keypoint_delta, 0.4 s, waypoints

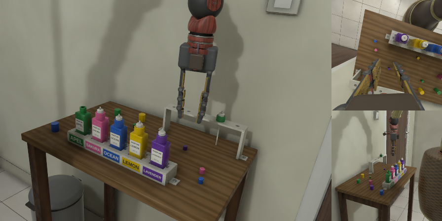R 92 271 671, 0 100 0, -98 0 21, 39. Base. Camera 433, 3 38 93, 100 -9 0

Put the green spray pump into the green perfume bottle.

R580490569490500549510500455 B500500500
